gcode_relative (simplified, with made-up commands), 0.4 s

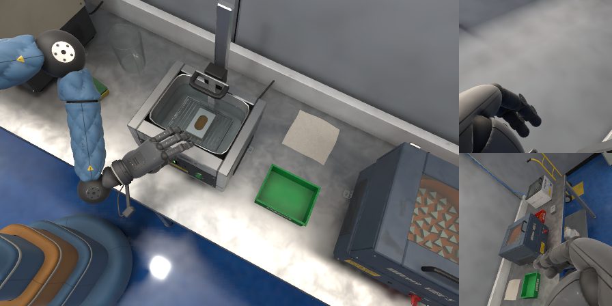R 461 -114 670, -22 95 -21, 93 13 -35, 96, tips 17 -13 122, 29 106 124, 6 107 125, -18 107 121. L 430 530 276, 33 76 -56, -36 -45 -82, 63, tips 17 -8 123, 27 -88 125, 6 -86 125, -16 -87 121. Camera 629 304 969, -10 38 -92, 89 45 8

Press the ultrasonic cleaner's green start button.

T1 G91 G1 X-0.3 Y0.1 Z0.1
T2 G91 G1 X15.7 Y-49.9 Z-36.3 A1.6 B2.8 C-4.4 S61.8
T2 M100 (index) 0.2 1.3 0.0
